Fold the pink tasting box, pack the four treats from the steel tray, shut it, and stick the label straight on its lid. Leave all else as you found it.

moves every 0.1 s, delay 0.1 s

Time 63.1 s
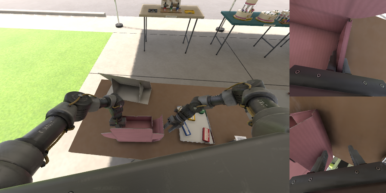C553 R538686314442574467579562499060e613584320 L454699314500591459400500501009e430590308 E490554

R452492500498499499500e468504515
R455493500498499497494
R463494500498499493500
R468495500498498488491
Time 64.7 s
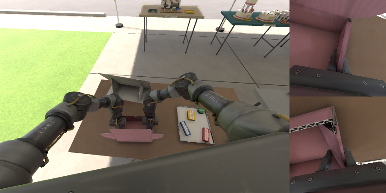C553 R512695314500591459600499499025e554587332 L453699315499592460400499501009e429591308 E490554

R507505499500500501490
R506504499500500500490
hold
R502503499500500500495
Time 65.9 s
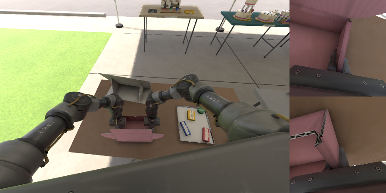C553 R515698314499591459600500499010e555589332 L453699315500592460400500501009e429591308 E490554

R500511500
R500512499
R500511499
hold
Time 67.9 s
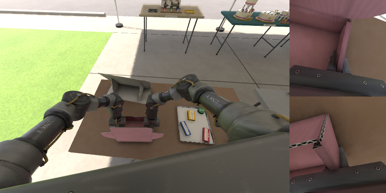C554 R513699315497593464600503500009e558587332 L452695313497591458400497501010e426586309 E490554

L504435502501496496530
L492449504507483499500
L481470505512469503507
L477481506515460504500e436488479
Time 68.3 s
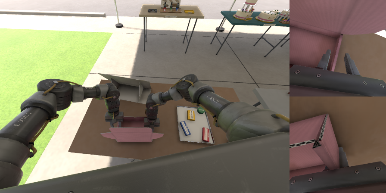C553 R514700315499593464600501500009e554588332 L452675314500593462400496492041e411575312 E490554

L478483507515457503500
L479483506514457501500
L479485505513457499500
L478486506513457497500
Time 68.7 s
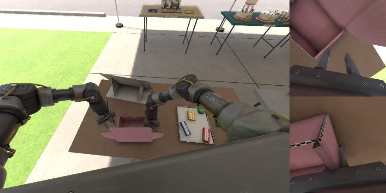C553 R514700315500593464600500500009e555588331 L443667317511598486422499438042e388571302 E490554

R500500498499502500500 L478488506512457494503
R501500491499509500500 L478488506511457491500
R502500482500517500500 L478489506510458488500e461502454
R502499476500522500500 L479489506510459486500e464502451
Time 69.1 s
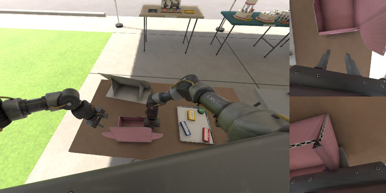C554 R515700313498593464600500495009e558589331 L434662319519597512472517405045e370572286 E490554

R500500474499524501500 L479490505509459484500e468504448
R495500471499530501500 L478491505508460481500e471505445
R490500467500536501500 L477492505508461478500e476505445
R485500467500539501500 L477493505508463476503
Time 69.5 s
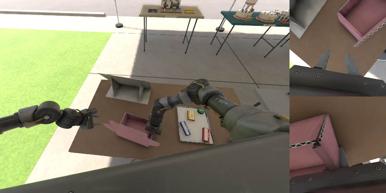C553 R514700303485593467592500460009e570594328 L425658322525589537534528410045e356574266 E490554

R482500471500539501500 L478494505507465474500
R478500476500540501500 L477495505507466471500
R475500481500539501500 L479496505506470471500
R472500486500540501500e500525477 L485498503504481481500
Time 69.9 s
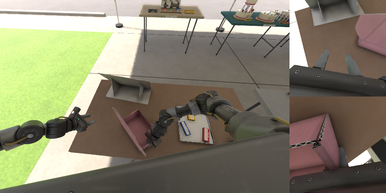C553 R507700291470593480556500417009e581605319 L416655324530575559581513443048e350575246 E490554

R470500492500539501500e493525477 L494500502503493492500
R470500499500539501500e489524476 L500501501
R470500505500540500500e485524475
R471500511500540501500e482522475
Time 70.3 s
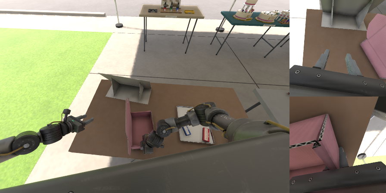C553 R496700288464593499502500400009e580615309 L412654325531567568591500458048e349576240 E490554

R473500516501539500500e480521475
R476500523501540500500e479518476
R479500528501540500500e478516477
R485500533501540500500e478513480
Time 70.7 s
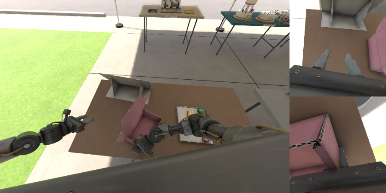C553 R484700294469593519447500415009e571624299 L412654325531566568591500458048e349576240 E490554

R489499536501540500500e477510483
R495499539501539500500
R499499540501538500500
R503500535501532500500
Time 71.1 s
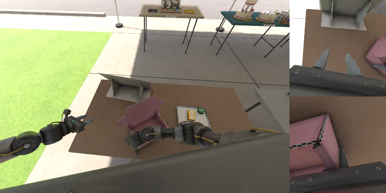C553 R480700310487593534406500465009e560629289 L412654325532567568591500458048e349576240 E490554

R505500528501526500500
R508501526501523500500
R509503523501521500500
R506503515501513500500
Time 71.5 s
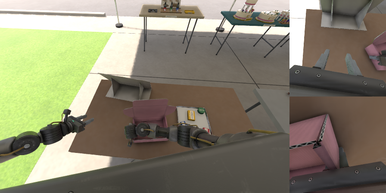C553 R482700322501594535400500502009e555629288 L412654325532566568591500458048e349576240 E490554

hold
hold
hold
hold
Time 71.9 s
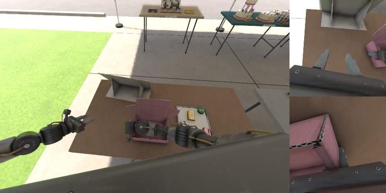C553 R483700324504594535401500510009e554629288 L412654325532566568591500458048e349576240 E490554

R500497501505499499517
R499490500507499499527
R499476500506499499500
R500462500503499500516
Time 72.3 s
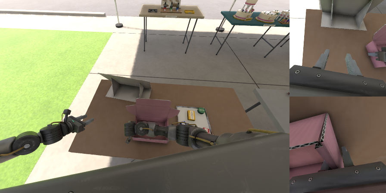C553 R483697324504592540400500510032e555629289 L412654325532567568591500458048e349576240 E490554

R500448500
R505443499500500500500
R528457495498502500500
R555479490496503500504
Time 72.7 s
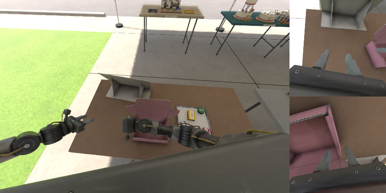C553 R484677324503591540400499510040e558630288 L412654325532566568591500458048e349576240 E490554

R571493488495503501500e554514458
R574496488495503502503e553511451
R573497487495504501500e548506447
R572498487495504500500e542502444
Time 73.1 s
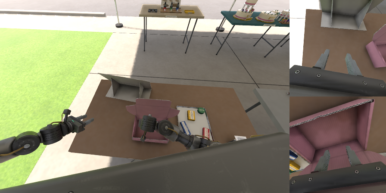C553 R515673318503595532401498515047e581636266 L412654325532567568591500458048e348576240 E490554

R571499487495504500500e533499439
R571500487495503501504
R572501487495504501500
R573502488496504500503
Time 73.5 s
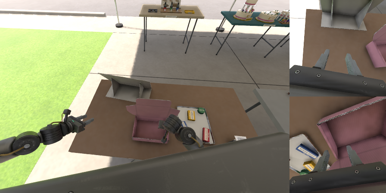C553 R541673314502597525402497519051e589636245 L412655325532566568591500458048e349576240 E490554

R573503488496504500500
R574505488495504499500
R574507488495504499500
R575507488495504499504
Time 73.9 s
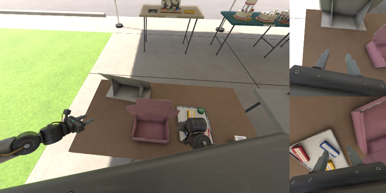C553 R574674308502598518403497526054e571635223 L412654325532566568591500458048e349576240 E490554

R575509486495504499500
R574510486494504499503
R574512486494504499500
R569511487495504499500
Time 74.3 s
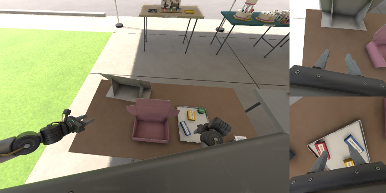C553 R599677303502599511405498531061e563637229 L412654325532566568591500458048e349576240 E490554

R545507491496502499500
R519503496
hold
R500500499500500499500
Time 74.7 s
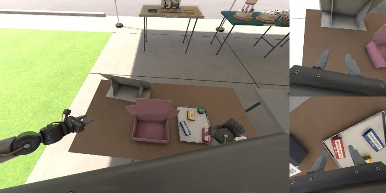C554 R614680300502600507406500533061e566638237 L412654325531567568591500458048e349576240 E490554

R501504500
R504524507
R507543512
R505544511
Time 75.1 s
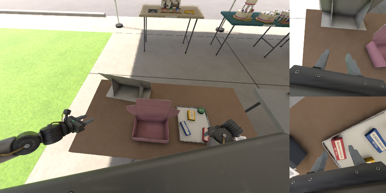C553 R615686302502600507406500533061e566638239 L412654325532566568591500458048e349576240 E490554

R502533505
R499522500
R499514499500500499479
R500507499 L500499499
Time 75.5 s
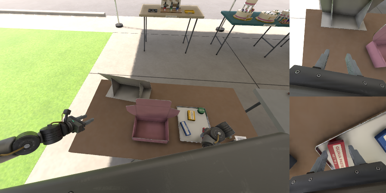C554 R616699304502600507406500533061e560638248 L412655325532567568591500458048e349576240 E490554

hold
hold
hold
hold
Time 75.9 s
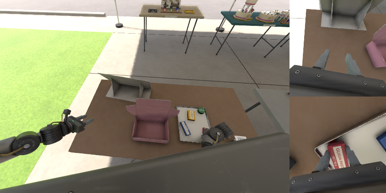C553 R616700304503600507406501533045e559638248 L412654325532567568591500458048e349576240 E490554

R501496500501500500500
R501490500502500500500
R501479501
R497470497
R483466480500498500500
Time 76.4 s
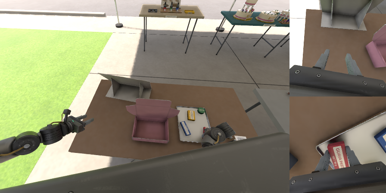C554 R616696304503600508406500533045e559638247 L412654325532567568591500458048e349576240 E490554

R466467462500496501500
R452469455500495501500e484488436
R445471459500495500500e500482427
R438475469500495500500e511477429
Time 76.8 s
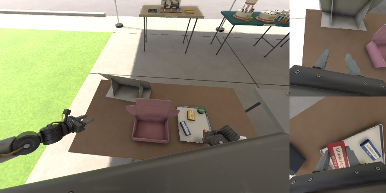C553 R605682292503600509404500529045e557636228 L412654325532567568591500458048e349576240 E490554

R435479480500494501500
R430483495500494502500
R428488508500494502500
R428494519500494502500
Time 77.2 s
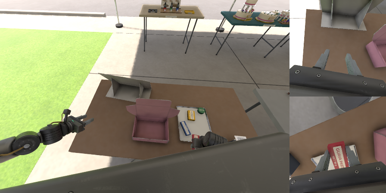C553 R578673284503600508402501522045e565627203 L412654325532566568591500458048e349576240 E490554

R430498529500494502500
R434503537500495501500
R437506543500496501500
R441508547500496501500
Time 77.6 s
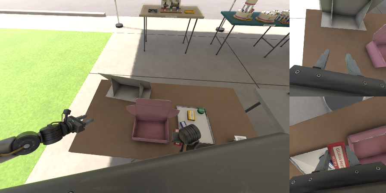C553 R548673296502600509401501513045e572635223 L412654325532567568591500458048e349576240 E490554

R447511546500496501500
R465518531
R486526513501499501500
R499531502
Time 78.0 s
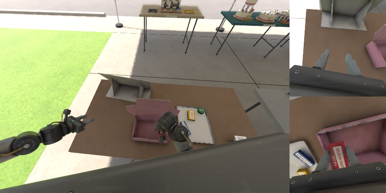C554 R530679310501600508400501509045e568638240 L412655324532567568591500458048e350576239 E490554

R502531499
R501530500
R500529501
R500525501
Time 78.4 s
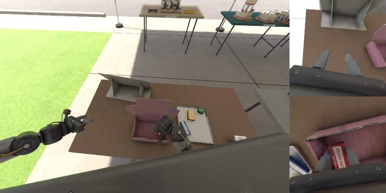C553 R530692311501600509400500509045e573638242 L412654325531566568591500458048e349576240 E490554

R500521500
R500515499
R500510499500500500510
R500505500500500500509
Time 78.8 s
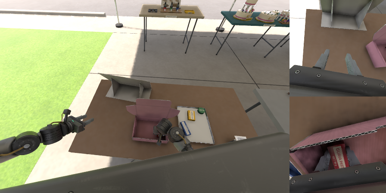C553 R530700311501600509400500509045e576638244 L412654325532567568591500458048e349576240 E490554

hold
hold
hold
hold
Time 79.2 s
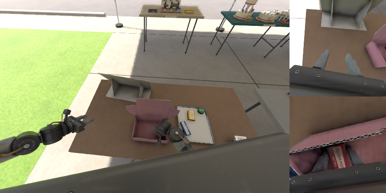C553 R530701311501600509400500509054e576638244 L412654325532567568591500458048e349576240 E490554

R500483500
R500465500
R499447500
R503441501501499500500e474501488
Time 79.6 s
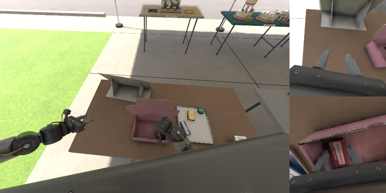C553 R530688311500600509400499509054e571638241 L412654325532567568591500458048e349576240 E490554

R522452511507495498500e495500492
R544472522513490495500e523498496
R555486527515485492500
R554490525513482489500
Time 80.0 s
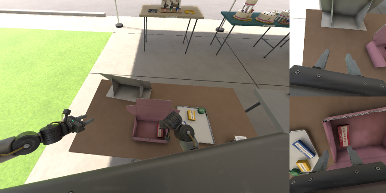C553 R542675317503598521400503500054e572638238 L412654325532566568591500458048e350576240 E490554

R549492521511479486500
R543494518509478484500
R539497515507476483500
R536499513504475482503
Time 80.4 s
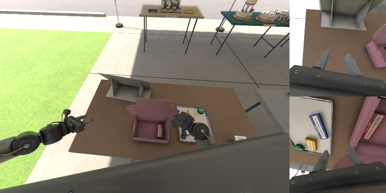C553 R561672325513592538407525472054e594634242 L412654325532566568591500458048e349576240 E490554

R534502511501473480500
R530504509499472479500
R526505506497471479500
R523506504495470478500
